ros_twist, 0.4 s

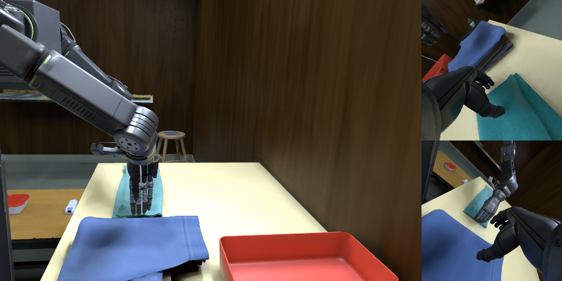R 394 -363 155, 2 14 -99, 9 99 14, 64, tips 12 1 105, 18 78 105, 3 78 105, -11 78 102, -23 77 91. L 383 -189 32, -1 7 -100, 0 100 7, 49, tips 12 -8 105, 18 -70 106, 3 -71 105, -11 -71 102, -23 -73 92. Base. Camera 419 -1160 454, 17 96 -23, 99 -16 4

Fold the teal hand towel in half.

right_twist: {linear: {x: 0.000, y: 0.000, z: 0.000}, angular: {x: 0.00, y: 0.00, z: 0.00}}
right_gripper: {position: 0.064}
right_thumb: {thumb_x: 0.000, thumb_y: 0.000, thumb_z: 0.000}
right_index: {index_x: 0.000, index_y: 0.000, index_z: 0.000}
right_middle: {middle_x: 0.000, middle_y: 0.000, middle_z: 0.000}
right_ring: {ring_x: 0.000, ring_y: 0.000, ring_z: 0.000}
right_little: {little_x: 0.000, little_y: 0.000, little_z: 0.000}
left_twist: {linear: {x: 0.000, y: -0.001, z: -0.030}, angular: {x: 0.01, y: -0.01, z: 0.00}}
left_gripper: {position: 0.050}
left_thumb: {thumb_x: 0.000, thumb_y: 0.000, thumb_z: 0.000}
left_index: {index_x: 0.000, index_y: 0.000, index_z: 0.000}
left_middle: {middle_x: 0.000, middle_y: 0.000, middle_z: 0.000}
left_ring: {ring_x: 0.000, ring_y: 0.000, ring_z: 0.000}
left_little: {little_x: 0.000, little_y: 0.000, little_z: 0.000}
cmd_vel: {linear: {x: 0.000, y: 0.000}, angular: {z: 0.000}}
